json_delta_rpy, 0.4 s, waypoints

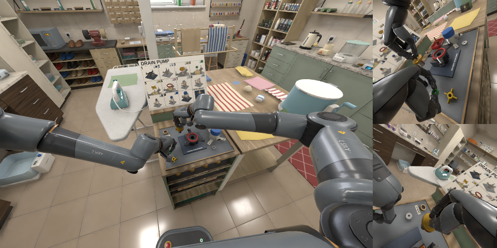R 597 -24 137, 8 8 -99, 69 72 11, 0, tips 17 38 123, 24 53 125, 6 51 125, -13 41 60. L 477 40 66, 0 0 -100, -88 48 1, 4, tips 18 -33 107, 25 -61 109, 6 -46 63, -14 -43 56. Base. Head -6 46. Camera 131 -9 619, 70 -8 -71, -11 -99 0

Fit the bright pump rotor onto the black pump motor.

{"right": {"position": {"x": -45.6, "y": -67.2, "z": 32.1}, "rotation": {"roll": -0.1, "pitch": 0.3, "yaw": -7.0}, "thumb": {"thumb_x": 0.2, "thumb_y": 4.9, "thumb_z": -1.4}, "index": {"index_x": 0.0, "index_y": -2.7, "index_z": -0.9}, "middle": {"middle_x": 0.0, "middle_y": -2.4, "middle_z": -2.0}, "ring": {"ring_x": 0.1, "ring_y": 0.0, "ring_z": -0.1}}, "left": {"position": {"x": -0.4, "y": -0.1, "z": 0.3}, "rotation": {"roll": 0.1, "pitch": -0.1, "yaw": 0.0}, "grip": 0.00, "thumb": {"thumb_x": 0.9, "thumb_y": -4.3, "thumb_z": -1.3}, "index": {"index_x": 0.0, "index_y": 4.7, "index_z": -2.2}, "middle": {"middle_x": 0.0, "middle_y": 0.0, "middle_z": -0.1}, "ring": {"ring_x": 0.1, "ring_y": 0.0, "ring_z": -0.1}}, "head": {"pan": -0.1, "tilt": -0.1}}
